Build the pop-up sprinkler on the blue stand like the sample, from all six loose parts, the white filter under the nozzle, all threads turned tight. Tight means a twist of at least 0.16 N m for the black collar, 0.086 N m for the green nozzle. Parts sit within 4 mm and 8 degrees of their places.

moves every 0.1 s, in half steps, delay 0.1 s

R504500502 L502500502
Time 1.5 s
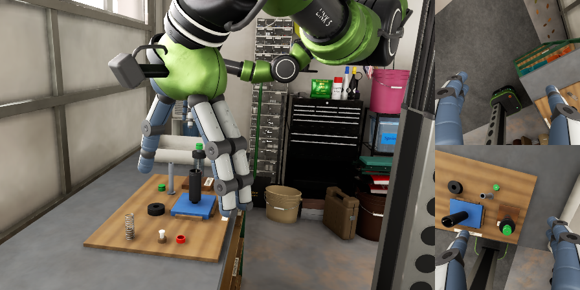C515 R476558556494600499485500599126t500425646i512574647m488574647e563510568 L492533336499600499429500570126t500575645i512426647m488426647e558490392

R514498508500502504500 L494504518498504504500
R532492519498504512500 L477510542498510510500
R555478533496508522500 L458520579496518516500
R577462546493512530500 L444526613496524522500
R591446552493514536500 L439528639493530526500
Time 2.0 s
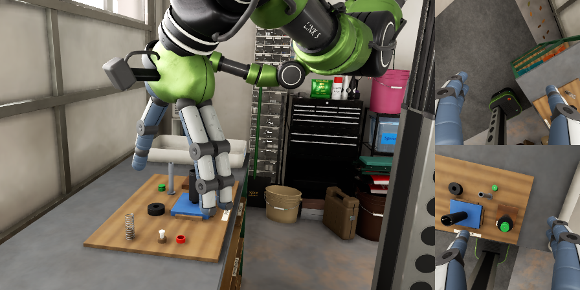C515 R481555559486599498488500599126t500425646i512574647m488574647e570515569 L486535344494600498434497575126t500575645i512426647m488426647e558494395

R597438554491514538500 L443526653493532528500
R595432554491514540500 L451522659495534528500
R593430552489516540500 L461518663497534528500
R591430552489516540500 L473512667497534528500
R591430552487514540500 L485508670497532528500
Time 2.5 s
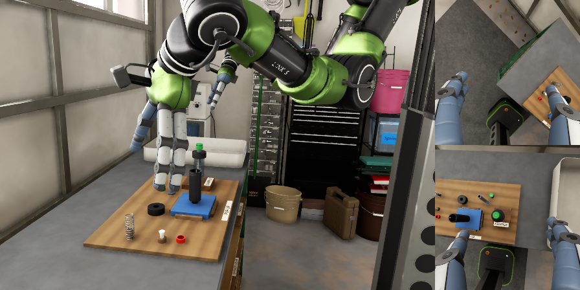C515 R499542570459591495498505600126t500425646i512574647m488574647e595529571 L475539376474596498454490588126t500575645i512426647m488426647e561511413

R591430552487512540500 L498502670499532528500
R591432552485512540500 L510496670499534528500
R585440550487512536500 L521490668501534528500
R575452544487510530500 L531486667501534528500
R559466535492508524500 L541480663501532526500
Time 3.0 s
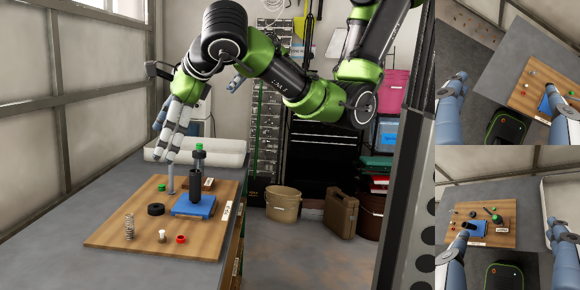C515 R517527580435575492505515599126t500425646i512574647m488574647e617534568 L474539411455589505479484596126t500575645i512426647m488426647e571524431

R543480525494506518500 L551476661501532526500
R528492515 L561470655503532526500
L571468651503532526500
L579462646505532526500
L587458640506532524500
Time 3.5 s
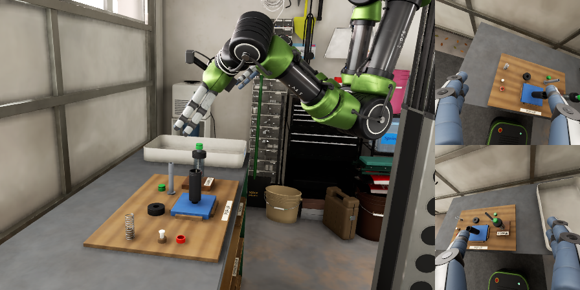C515 R524523584427568491506519598126t500425646i512574647m488574647e626535565 L485533445441579517505482598126t500575645i512426647m488426647e586532445

L585458624506530522500
R502500500 L580462604506526520500
R502500500 L564470577504520514500
L547478551504514510500
L527486529502510506500
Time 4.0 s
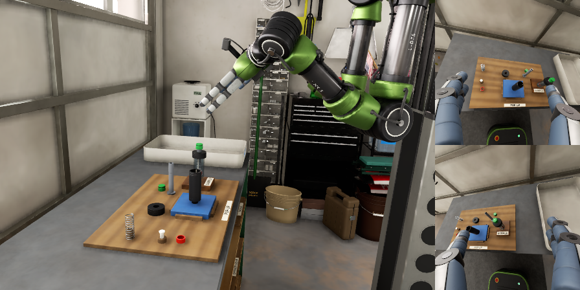C515 R524523584428568491506519598126t500425646i512574647m488574647e626535565 L501524468435569531525482595126t500575645i512426647m488426647e603535453

L514494514
L506500504
hold
hold
hold
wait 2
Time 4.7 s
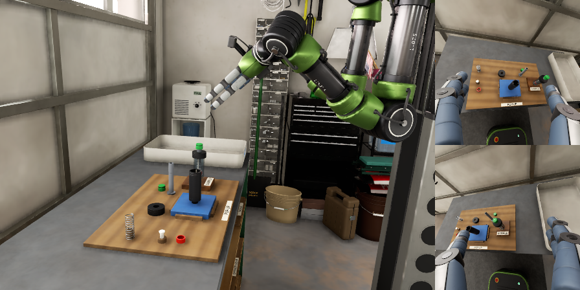C515 R524523584428568491506519598126t500425646i512574647m488574647e626535565 L503523471435568533529481594126t500575645i512426647m488426647e606535454

R504502500
R504504500 L504502500
hold
hold
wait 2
B500505500
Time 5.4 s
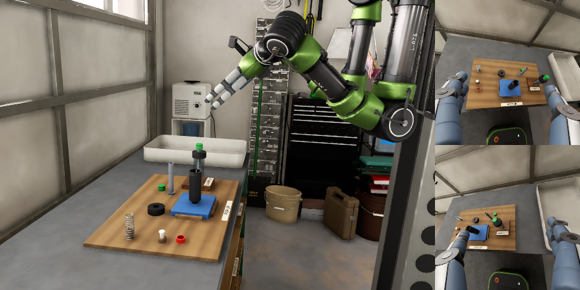C515 R524523584428568491506519598126t500425646i512574647m488574647e626535564 L504523471435568533529481594126t500575645i512426647m488426647e606535454

B500517502
R502500496 B501532503
B501542504
B501545504
L500504488502500500500 B500540504
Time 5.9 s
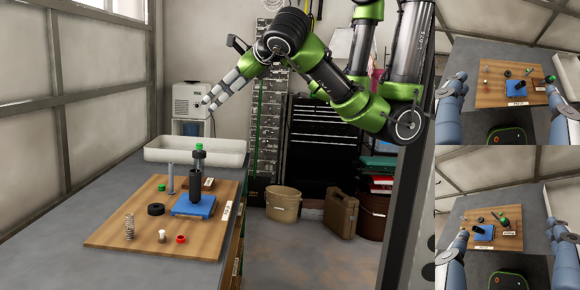C515 R521524570428568490505519598126t500425646i512574647m488574647e623535553 L501523456434568533528482594126t500575645i512426647m488426647e604535442

B500528503
B500512501
hold
hold
hold
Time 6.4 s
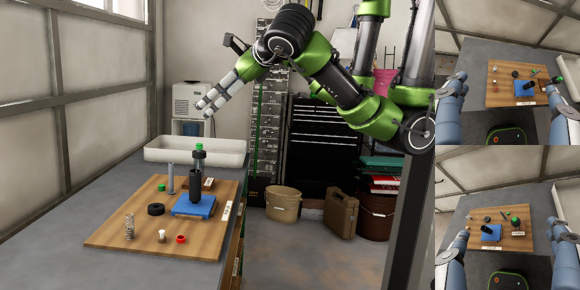C515 R519523559428568490505519598126t500425646i512574647m488574647e620535540 L500523445434568533527481594126t500575645i512426647m488426647e603535430

hold
hold
hold
hold
hold
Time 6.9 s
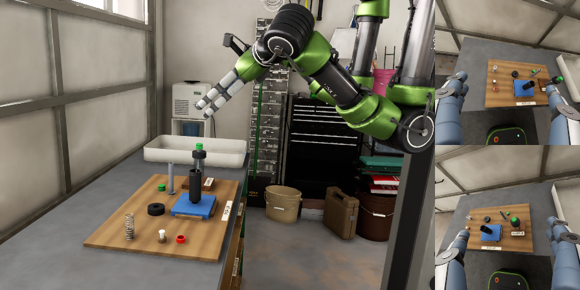C515 R518523558428568490504518598126t500425646i512574647m488574647e621535541 L500523444434568533527481594126t500575645i512426647m488426647e602535430

hold
hold
hold
hold
R484502489498504494500t500504500i500496500m500496500 Lt500496500i500504500m500504500
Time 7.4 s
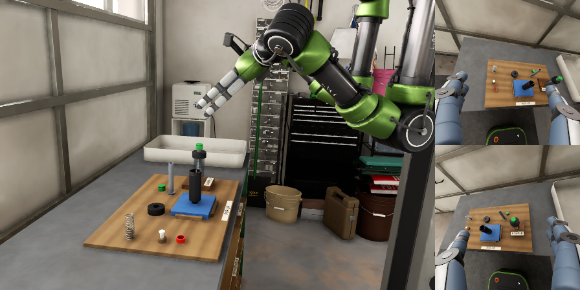C515 R519524559428568490505519598126t500425646i512574647m488574647e621535541 L500523445434568532527481594126t500575645i512426647m488426647e602535430

R465504483495508486500t500512500i500488500m500488500 Lt500488500i500512500m500512500
R441512474493512474500 Lt500488500i500512500m500512500
R423518467489516468500t500511499i500490499m500490499 Lt500489500i500511500m500511500
R413522463489518464500t500511499i500489499m500489499 Lt500489500i500511500m500511500
R409524461489520462500t500511500i500489500m500489500 Lt500489500i500511500m500511500
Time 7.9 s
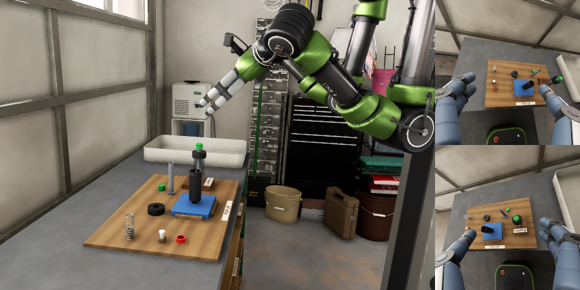C515 R508526555438578492515522596104t500439646i512560647m488560647e613534544 L500523445434568533527481594104t500561646i512440647m488440647e602535430

R409526459491522462500t500512500i500488500m500488500 Lt500489500i500511500m500511500
R409528459493522462500t500513500i500487500m500487500 Lt500489500i500511500m500511500
R409528459495524462500t500512500i500488500m500488500 Lt500489500i500511500m500511500
R411530461495524462500t500512500i500488500m500488500 Lt500489500i500511500m500511500
R409530461495524464500t500512500i500488500m500488500 Lt500489500i500512500m500512500
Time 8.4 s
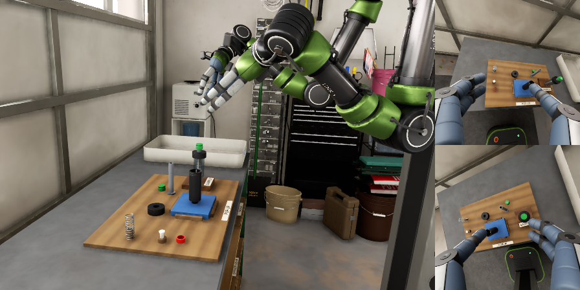C515 R489532546462592495536520591067t500458645i512542646m488542646e591529548 L500523445434568533527481594070t500544646i512457647m488457647e602535430

R409530461497526464500t500512500i500488500m500488500 Lt500493500i500507500m500507500
R409530461499526464500t500508500i500492500m500492500 Lt500490498i500508499m500508499
R411528461501526464500t500509498i500493499m500493499 Lt500497500i500503500m500503500
R421524465501522468500t500503500i500497500m500497500 Lt500490498i500508499m500508499
R433516472503518474500t500508498i500494499m500494499 Lt500478494i500518496m500518496
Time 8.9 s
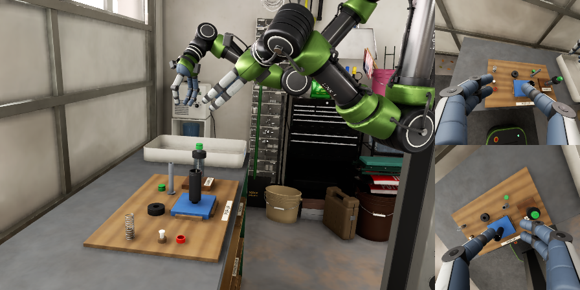C515 R470538538488599498556508582038t500473645i512528646m488528646e569519546 L500523445434568532527481594047t500532645i512468647m488468647e603535430

R453510478503514482500t500520494i500484496m500484496 Lt500494499i500505499m500505499
R468504487502510488500t500504500i500497500m500497500 Lt500507502i500495501m500495501
R486502491t500494502i500503501m500503501
R494500498
Ri500504501m500504501
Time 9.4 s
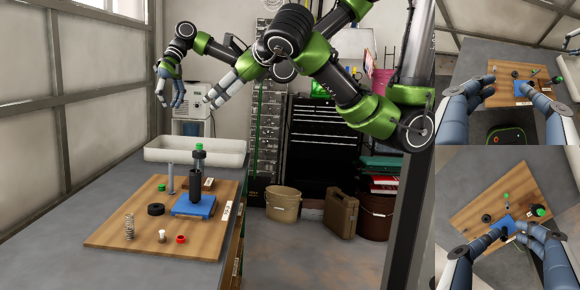C515 R462540534500600500563500577028t500478644i512522646m488522646e557508543 L500523445434568533527481594042t500530645i512471646m488471646e603535430

hold
Lt500501500
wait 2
R504502500
R504508500 L502506500
R504518500e496512500 L502518500e494516498
R502530500e494526502 L504532500e494532498
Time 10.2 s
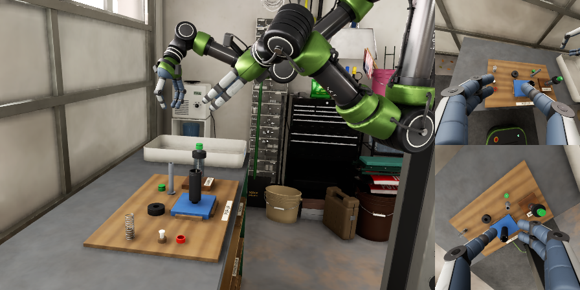C515 R462541535500600500563500577034t500474645i512525646m488525646e557508543 L500524445434568533527481594045t500532646i512469647m488469647e603535430

R502544500e494542502 L504546500e494546498
R502556500e496548502 L502556500e496552500
R502566500e498552500 L502564500e500554500
R502564500e498552502 L502562502e498554500
R504558500e496550502 L504558502e496554500
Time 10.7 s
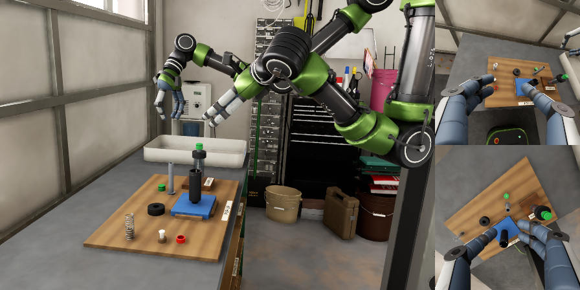C515 R462551534500600500563500577034t500474645i512525646m488525646e557517543 L500534445434568533527481594045t500532646i512469647m488469647e603543430

R504554502e496550502 L504556500e494554498
R504554502e496550502 L502556500e494554498
R502556502e496550502 L502556500e494554498
R502556500e496550500 L502556500e494554498
R502554500e496550500 L502554500e494554498
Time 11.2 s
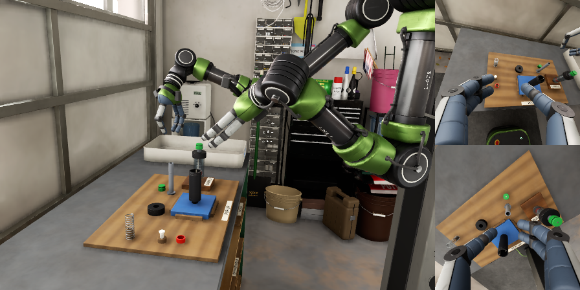C515 R462563535500600500563500577034t500474645i512525646m488525646e557528543 L500546445434568533527481594045t500532646i512469647m488469647e604555430

R502552500e496550500 L502554500e494554498
R502552500e496550500 L502552500e492554498
R502554500e496550500 L502554500e494554498
R502552500e496550500 L502552500e494554498
R502554500e496550500 L502556500e496554498
